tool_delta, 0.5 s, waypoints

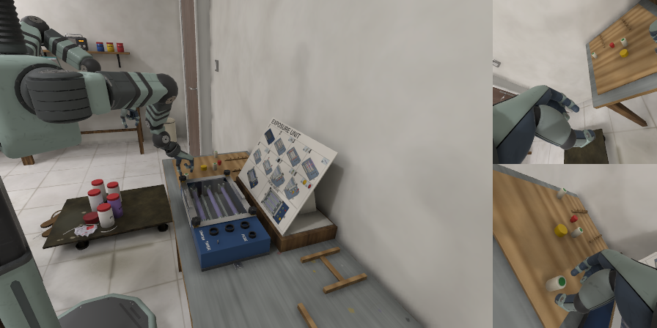R -253 515 1025, 1 100 0, 81 0 59, 23, tips 13 15 105, 12 65 106, 6 37 62, -8 34 55. L -512 335 1124, 0 100 0, -62 0 -78, 23, tips 13 -15 105, 13 -64 105, 5 -37 62, -8 -34 55. Base. Camera 1376, 2 42 91, 100 -4 0

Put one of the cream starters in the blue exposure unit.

R506503519500500500496t500502500i501496500m499500499r500500501 L500500500500500500499t500500500m500500500r500500499 B500500500
